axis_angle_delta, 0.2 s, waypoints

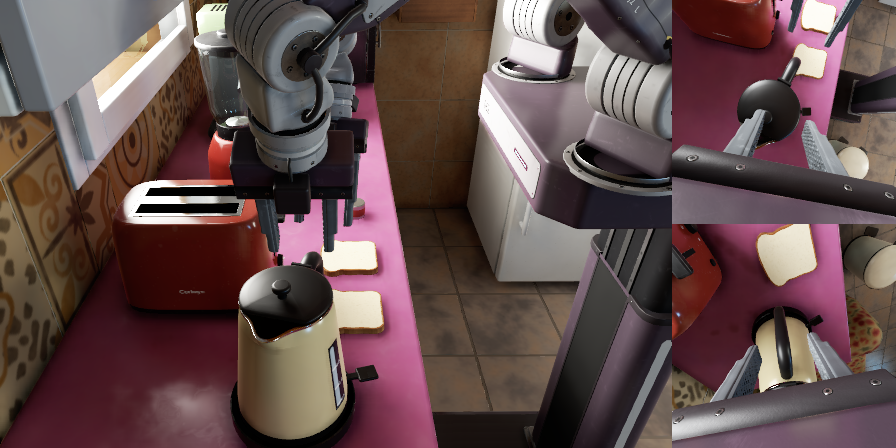R 443 117 232, 7 40 -91, -99 15 0, 62. L 463 295 315, 0 -35 -94, -100 0 0, 50. Camera 423 791 660, 0 -84 -55, -100 0 0

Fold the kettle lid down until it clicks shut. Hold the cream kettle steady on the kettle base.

right position: -0.9 -1.9 3.0; rotation: -0.58 0.75 0.32 0.6
left position: -1.8 -0.1 2.4; rotation: -0.32 0.88 -0.35 0.5
